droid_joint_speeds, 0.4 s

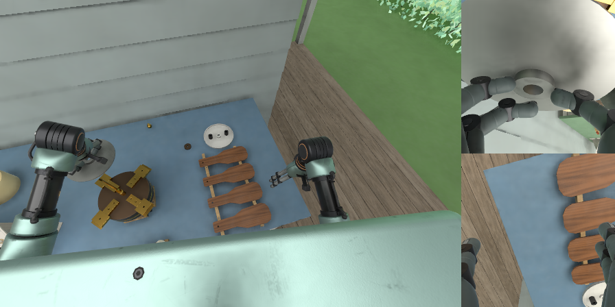R joints -9 10 119 10 -109 -85, 357 -270 247, 0 0 -100, 0 100 0, 126, tips 0 -75 146, 12 74 147, -12 74 147. L joints 2 37 116 11 -101 -17, 470 464 361, 28 42 -86, -90 44 -8, 23, tips 0 21 131, 12 -30 133, -12 -7 125. Torso joints 932. Base. Camera 118 -6 917, 50 -5 -87, -10 -99 0

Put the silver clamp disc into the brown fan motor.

[0.00, 0.00, 0.00, 0.00, 0.00, 0.00, 0.00, 0.000, 0.000, 0.000, 0.000, 0.000, 0.000, 0.000, 0.000, 0.000, -0.35, -0.12, 0.20, -0.24, -0.05, 0.36, 0.94, 0.000, 0.000, 0.000, 0.000, 0.000, 0.000, 0.000, 0.000, 0.000, 0.000, 0.000, 0.000, 0.000]
